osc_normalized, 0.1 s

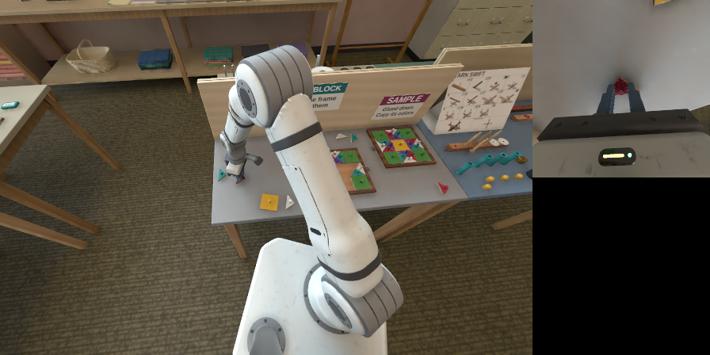R 409 390 22, 0 0 -100, -100 0 0, 22. Base. Camera -9 168 736, 52 14 -84, 25 -97 0

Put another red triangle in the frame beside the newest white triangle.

[0.001, 0.000, 0.004, 0.000, 0.000, 0.000, 1.00, 0.000, 0.000, 0.000]
